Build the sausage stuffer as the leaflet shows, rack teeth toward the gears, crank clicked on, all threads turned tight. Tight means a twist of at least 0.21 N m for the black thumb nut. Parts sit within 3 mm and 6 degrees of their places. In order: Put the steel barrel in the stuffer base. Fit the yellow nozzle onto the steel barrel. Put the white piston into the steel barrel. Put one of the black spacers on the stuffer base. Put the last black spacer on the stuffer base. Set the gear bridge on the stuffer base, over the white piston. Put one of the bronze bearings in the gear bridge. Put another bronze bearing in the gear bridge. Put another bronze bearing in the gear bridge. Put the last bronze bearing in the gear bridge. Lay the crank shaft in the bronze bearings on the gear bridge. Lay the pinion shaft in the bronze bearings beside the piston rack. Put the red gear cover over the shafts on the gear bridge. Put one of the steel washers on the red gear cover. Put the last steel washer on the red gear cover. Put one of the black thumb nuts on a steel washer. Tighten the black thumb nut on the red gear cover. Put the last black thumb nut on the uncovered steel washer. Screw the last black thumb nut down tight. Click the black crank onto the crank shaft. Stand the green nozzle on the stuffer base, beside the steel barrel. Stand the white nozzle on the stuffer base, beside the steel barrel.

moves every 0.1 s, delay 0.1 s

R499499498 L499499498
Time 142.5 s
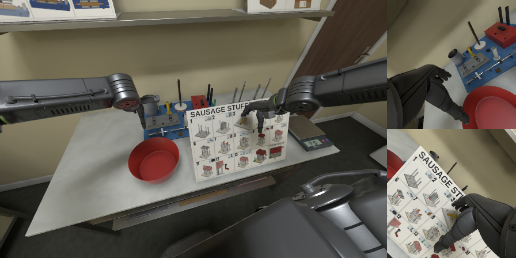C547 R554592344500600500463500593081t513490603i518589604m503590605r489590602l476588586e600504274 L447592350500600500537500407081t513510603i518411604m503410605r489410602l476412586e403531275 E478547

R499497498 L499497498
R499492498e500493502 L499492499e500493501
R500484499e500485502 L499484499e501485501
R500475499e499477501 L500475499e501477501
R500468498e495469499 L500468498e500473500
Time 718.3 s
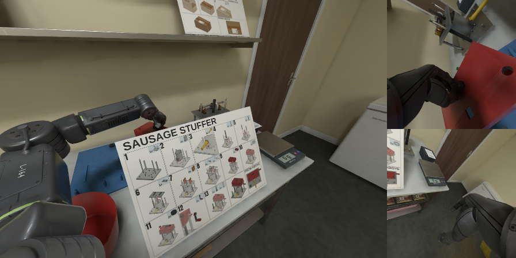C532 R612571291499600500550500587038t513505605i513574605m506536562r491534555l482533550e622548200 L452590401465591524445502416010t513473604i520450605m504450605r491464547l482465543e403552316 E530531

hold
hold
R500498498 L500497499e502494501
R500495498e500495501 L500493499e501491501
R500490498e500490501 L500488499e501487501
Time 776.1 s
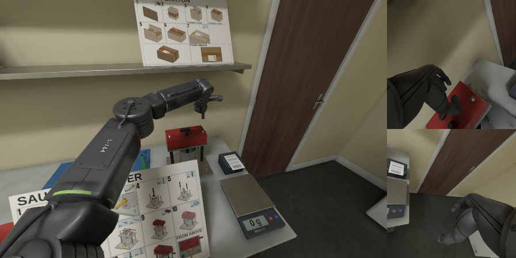C532 R612571290499600500550500587038t513505605i513574605m506536562r491534555l482533550e621548199 L511581412500600499501499400015t514480591i514441592m505463562r492466555l482467550e457544335 E530531

B475520501
B466527501
B464530501
B468527501
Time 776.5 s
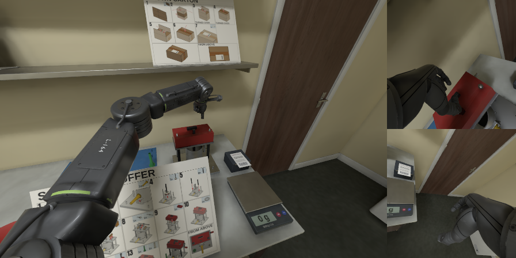C532 R611571290499600501550500587038t513505605i513574605m506536562r491534555l482533550e623548200 L510581412500600499501499400015t514480591i514441592m505463562r492466555l482467550e457543335 E530531

B478519501
B490509500
B491509500
B483518500
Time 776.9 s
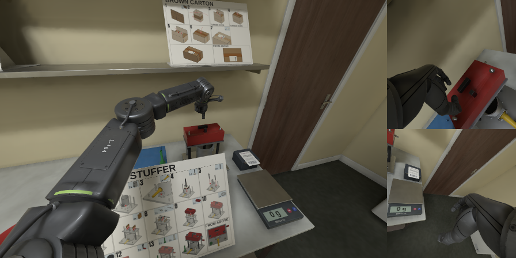C531 R613571291500600501550500587038t513505605i513574605m506536562r491534555l482533550e623548200 L512581412500600499501499400015t514480591i514441592m505463562r492466555l482467550e460544335 E530531

B473528501
B467533501
B468533501
B475526501
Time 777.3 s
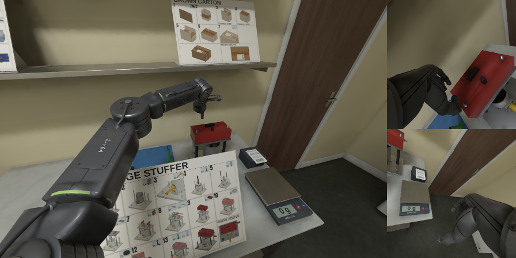C532 R611571290500600501550499587038t513505605i513574605m506536562r491534555l482533550e624548200 L510581412500600499501499400015t514480591i514441592m505463562r492466555l482467550e458543335 E530531

B487513501
B493508500
B488514500
B477525500
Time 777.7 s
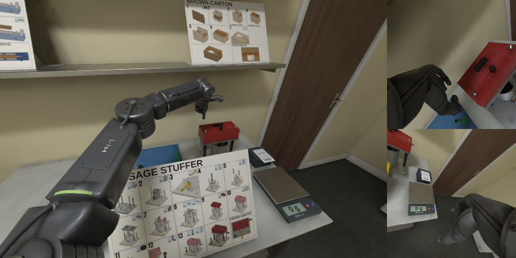C532 R612572291499600500550500587038t513505605i513574605m506536562r491534555l482533550e621548199 L511581412499600499501499400015t514480591i514441592m505463562r492466555l482467550e458544335 E530531

B469533501
B467535502
B472529501
B483518500
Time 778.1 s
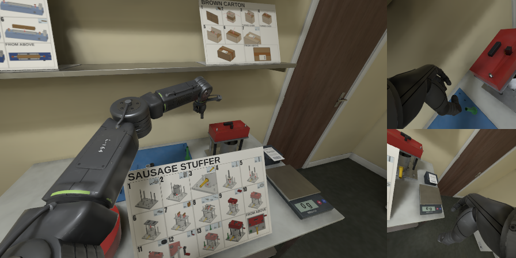C531 R611570290500600501550499587038t513505605i513574605m506536562r491534555l482533550e626548200 L510580412501600500501500400015t514480591i514441592m505463562r492466555l482467550e460544336 E530531

hold
hold
hold
hold
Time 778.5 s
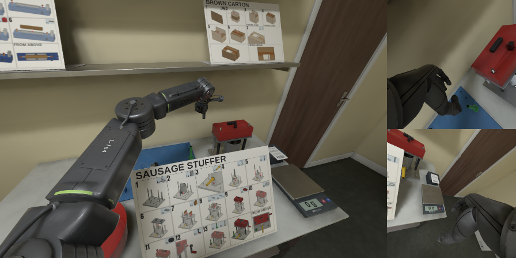C532 R612572291499600500550500586038t513505605i513574605m506536562r491534555l482533550e620548199 L511581412499600499501499400015t514480591i514441592m505463562r492466555l482467550e457544334 E530531

hold
hold
hold
hold
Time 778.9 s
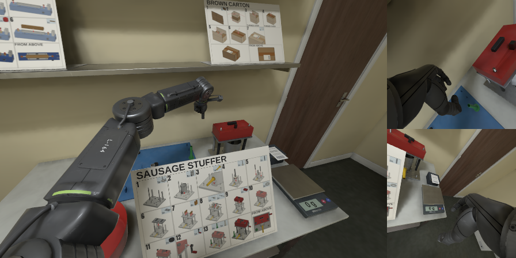C531 R612571290500600501550500587038t513505605i513574605m506536562r491534555l482533550e622548200 L511581412500600499501499400015t514480591i514441592m505463562r492466555l482467550e458544335 E530531

hold
hold
hold
hold
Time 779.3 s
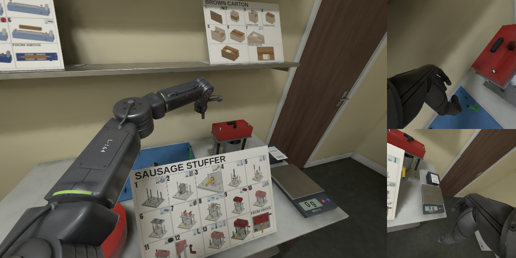C532 R612571290499600500550500587038t513505605i513574605m506536562r491534555l482533550e621548199 L511581412500600499501499400015t514480591i514441592m505463562r492466555l482467550e457544335 E530531

hold
L491510497500504500500
L481521494500509500500
L468535490500515500500
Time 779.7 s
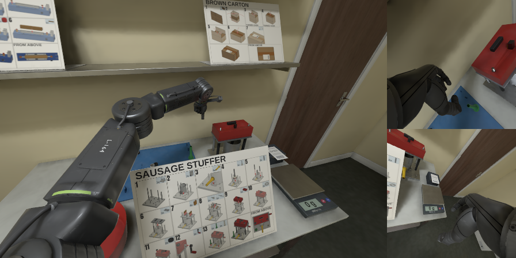C532 R612571291499600501550500587038t513505605i513574605m506536562r491534555l482533550e621548200 L510582412500600499499499400015t514480591i514441592m505463562r492466555l482467550e456544335 E530531

L458544488500519500500
L453550487500521499500
L452553486500523499500
L453553486500523499500e449523487
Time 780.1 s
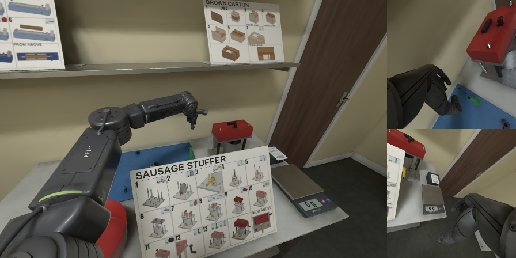C532 R612571290499600501550500587038t513505605i513574605m506536562r491534555l482533550e621548199 L497597409500600500479500402015t514480591i514441592m505463562r492466555l482467550e439550334 E530531

L453553485500523500500
L452553485500523500500
L452554485499523500500
L452554486499523499500
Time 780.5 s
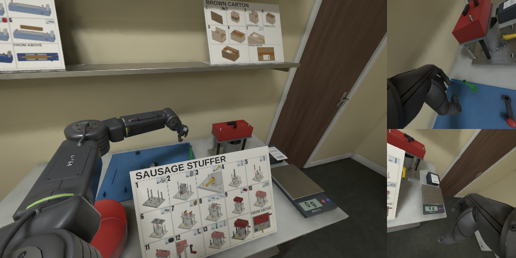C532 R612571291499600501550500587038t513505605i513574605m506536562r491534555l482533550e621548200 L482614404499600500454500411015t514480591i514441592m505463562r492466555l482467550e423558330 E530531

L452553487500523499500
L452553487500522499500
L452553487501522500500
L452553486501523500500
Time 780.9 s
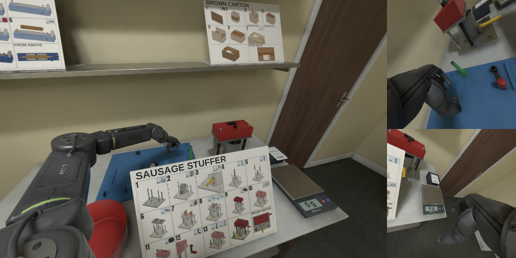C532 R612571291499600501550500587038t513505605i513574605m506536562r491534555l482533550e622548200 L467632400500600499433499426015t514480591i514441592m505463562r492466555l482467550e414565324 E530531

L453552486501523500500
L458546488501520500500
L466538490501516500500
L478524493501511500500
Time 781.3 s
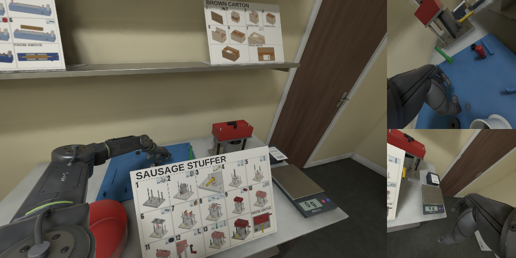C532 R612571291499600501550500587038t513505605i513574605m506536562r491534555l482533550e622548200 L453649396500600500417500444015t514480591i514441592m505463562r492466555l482467550e411574321 E530531

hold
hold
hold
hold
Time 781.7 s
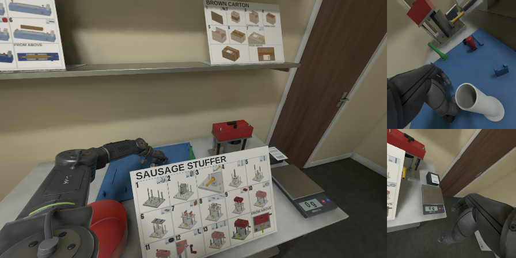C531 R612571291499600500550500587038t513505605i513574605m506536562r491534555l482533550e622548200 L449653395500600500413500450015t514480591i514441592m505463562r492466555l482467550e411577321 E530531

hold
hold
hold
L501499499
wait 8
L495488503500497500500
L490476508500494500500
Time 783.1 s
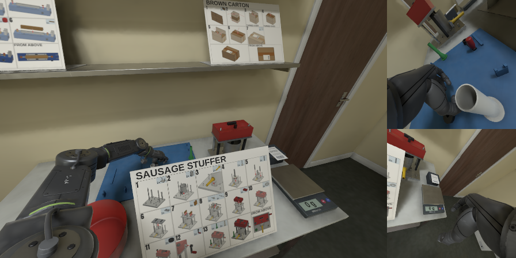C531 R612571291499600500550500587038t513505605i513574605m506536562r491534555l482533550e622548200 L449653395500600500413500450015t514480591i514441592m505463562r492466555l482467550e412578321 E530531

L483461513500491500500
L479451516500488500500e491479499
L475444519500486500500e492477500
L475443520500486500500e495478501
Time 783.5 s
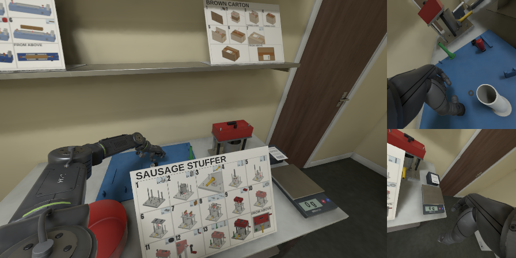C532 R612571291499600500550500587038t513505605i513574605m506536562r491534555l482533550e622548200 L445643399500600500418500443015t514480591i514441592m505463562r492466555l482467550e409573320 E530531

L477448518500487500500
L481457514500490500500
L487472508500493500500
L493485504
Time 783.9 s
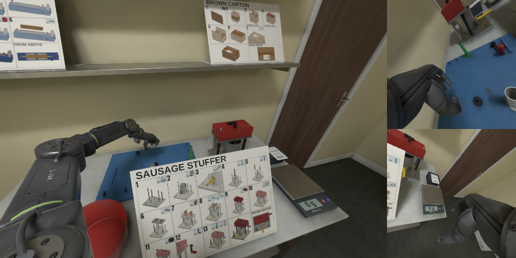C531 R612571291499600500550500587038t513505605i513574605m506536562r491534555l482533550e622548200 L437626405500600500427500432015t514480591i514441592m505463562r492466555l482467550e407566320 E530531

hold
hold
hold
hold
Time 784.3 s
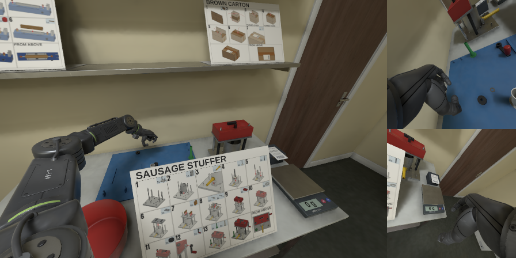C532 R612571291499600500550500587038t513505605i513574605m506536562r491534555l482533550e622548200 L435623407500600500429500429015t514480591i514441592m505463562r492466555l482467550e407565320 E530531

R500501498 L500501498
R500507498e500508501 L500507498e501508501
R500516498e500517501 L500515498e501517501
R500526499e500525501 L501525499e502525502
R500533499e500530501 L501532499e503530502
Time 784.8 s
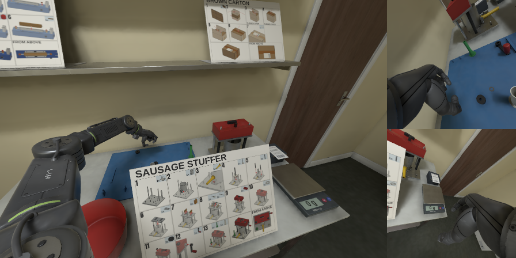C531 R612571291499600500550500587038t513505605i513574605m506536562r491534555l482533550e622547200 L435623407500600500429500429015t514480591i514441592m505463562r492466555l482467550e407564320 E530531

R500533499e500530500 L500532499e503531502
R500531499e500529500 L500530499e502530501
R500529498e500528501 L500528499e502529501
R500526498e500527501 L500525499e501527501
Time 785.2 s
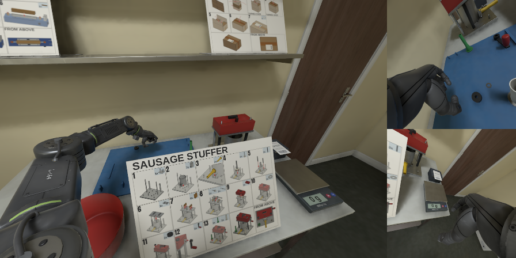C532 R612573291500600500550500587038t513505605i513574605m506536562r491534555l482533550e622547199 L435625407500600500429500429015t514480591i514441592m505463562r492466555l482467550e408565320 E530531

R500525498e500527502 L500524499e501527501
R500520499e500525503 L500520499e500525500
Le500518500
R500505499 L500505498
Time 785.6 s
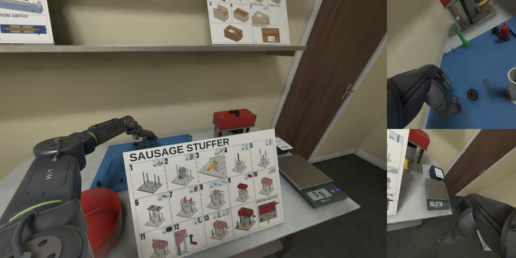C532 R612572291499600500550500587038t513505605i513574605m506536562r491534555l482533550e622547200 L435624407500600500429500429015t514480591i514441592m505463562r492466555l482467550e408565320 E530531

hold
hold
hold
hold
L501515499
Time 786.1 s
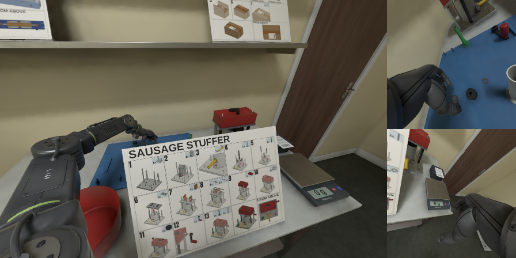C531 R612571291499600500550500587038t513505605i513574605m506536562r491534555l482533550e622548200 L435623407500600500429500429015t514480591i514441592m505463562r492466555l482467550e407565320 E530531

L501527498
L501527498
L500516498
hold
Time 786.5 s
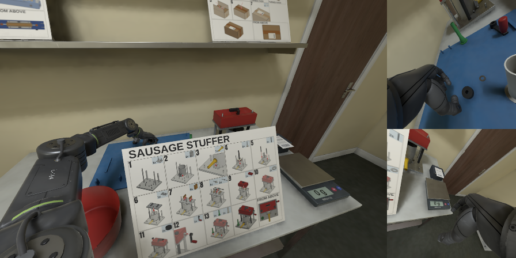C532 R612571291499600500550500587038t513505605i513574605m506536562r491534555l482533550e622548200 L436629407500600500429500429015t514480591i514441592m505463562r492466555l482467550e408567320 E530531

R500500498
hold
hold
hold
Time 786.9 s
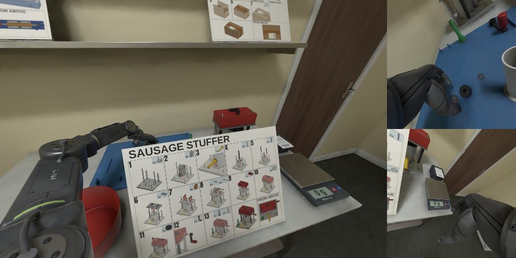C531 R612571291499600500550500587038t513505605i513574605m506536562r491534555l482533550e622548200 L436630406500600500429500429015t514480591i514441592m505463562r492466555l482467550e408568321 E530531

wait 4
L504501496500505500500
L509503492500510500500
L515506488500515500500
L519507484500519499500
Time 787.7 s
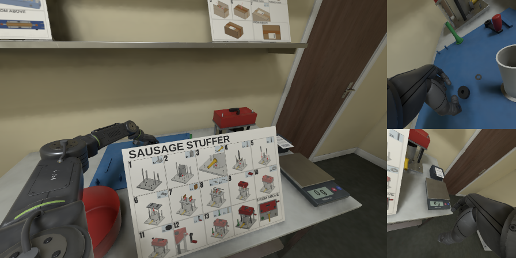C532 R612571291499600500550500587038t513505605i513574605m506536562r491534555l482533550e622548200 L437631405500600500425500434015t514480591i514441592m505463562r492466555l482467550e409568321 E530531

L521508482500522500500
L522508482500523499500
L522510482500523500500
L521511483500522500500
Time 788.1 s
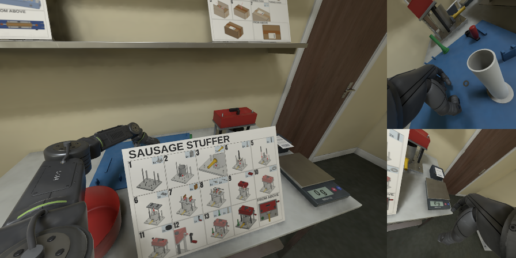C531 R612571291499600500550500587038t513505605i513574605m506536562r491534555l482533550e622548200 L444634400500600500412500453015t514480591i514441592m505463562r492466555l482467550e410570321 E530531

L515513487500516500500
L508513492
L503509496
hold
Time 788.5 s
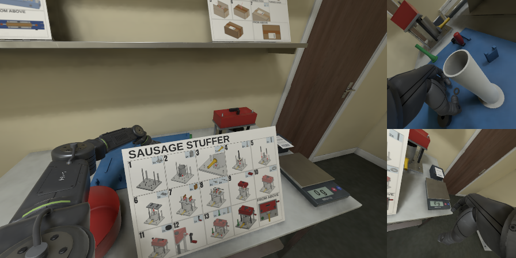C532 R612571291499600500550500587038t513505605i513574605m506536562r491534555l482533550e622548200 L448638396500600500405500469015t514480591i514441592m505463562r492466555l482467550e412572322 E530531

hold
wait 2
L500500499
L500501499
L500503499
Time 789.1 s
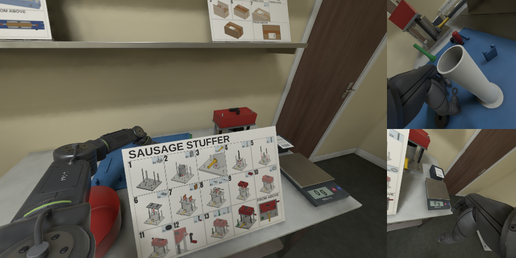C532 R612571291499600500550500587038t513505605i513574605m506536562r491534555l482533550e622548200 L449639396500600500405500469015t514480591i514441592m505463562r492466555l482467550e412573323 E530531

L500504499
L500505498
L500504498
L500503498
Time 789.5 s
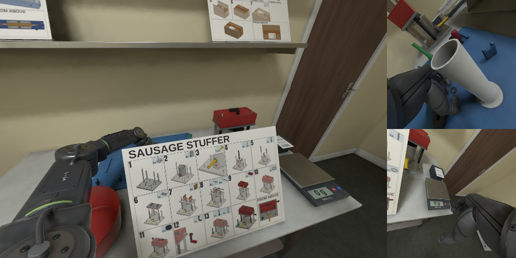C532 R612571291499600500550500587038t513505605i513574605m506536562r491534555l482533550e622548200 L449641396500600500405500469015t514480591i514442591m505463562r492466555l482467550e413574323 E530531

L500499499
Lt501500500
hold
hold
Li500499501
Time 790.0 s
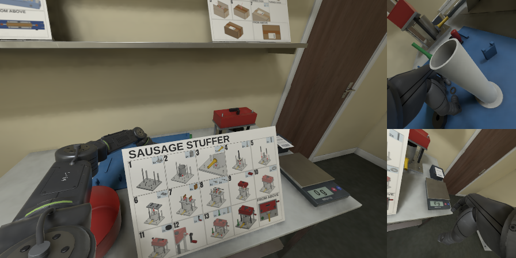C531 R612571291499600500550500587038t513505605i513574605m506536562r491534555l482533550e622548200 L449641396500600500405500469015t514480591i514442592m505463562r492466555l482467550e413574323 E530531

hold
Lt500499500
Lt500495500i500505500
hold
Lt500496500i500505500
Li500505500
Li500505500
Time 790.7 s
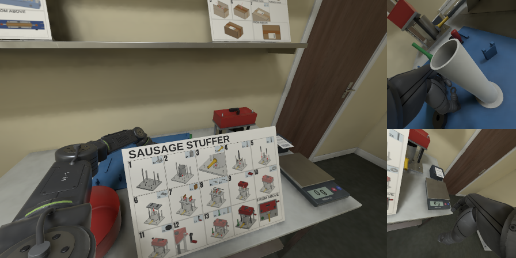C531 R612571291499600500550500587038t513505605i513574605m506536562r491534555l482533550e622548200 L449641396500600500405500469008t514476591i515446592m505463562r492466555l482467550e413574323 E530531

Lt500498500i501505500
Lt500497500i500505500
Lt500500499i500501500
Lt500498498i500503498
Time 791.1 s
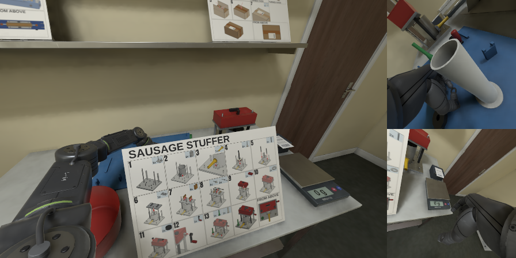C531 R612571291499600500550500587038t513505605i513574605m506536562r491534555l482533550e622548200 L449641396500600500405500469005t514474591i515451592m505463562r492466555l482467550e413574323 E530531

Lt501497497i501504497m500500497r500500498l500500498
L500500499t501496498l501500498
L500500499t501495498i501505498r500500497
L500501499m500500497l501500498
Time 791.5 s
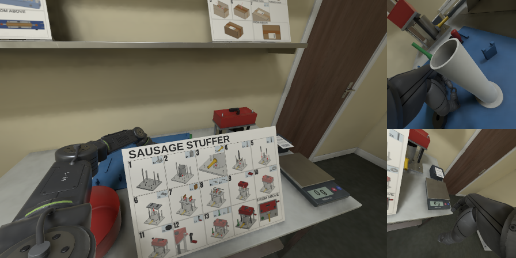C532 R612571291499600500550500587038t513505605i513574605m506536562r491534555l482533550e622548200 L449641396500600500405500469005t515475590i515451591m505463560r492466554l482467549e413574323 E530531

Lt500495498r500500498
Lm500500497r500500498l500500498
hold
Lm500500498r500500498l500500498
